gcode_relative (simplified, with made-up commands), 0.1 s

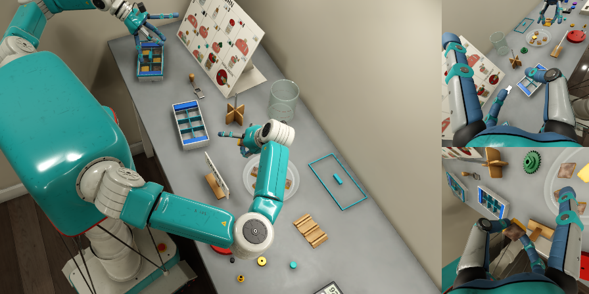R 460 -243 183, 2 58 -82, -74 -54 -40, 26, tips 0 -20 123, 85 0 117, 0 19 122, -83 0 118. L 444 157 324, 42 -71 -56, -57 -69 45, 46, tips 0 30 123, 95 0 110, 0 -29 123, -96 0 109. Base. Camera -82 -775 1272, 36 43 -83, 77 -63 1

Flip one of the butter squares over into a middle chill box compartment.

T1 G91 G1 X-4.4 Y18.6 Z13.4 A4.1 B0.3 C-0.6 S10.8
T2 G91 G1 X-3.9 Y-10.0 Z-1.5 A-3.4 B1.2 C-2.0 S45.4
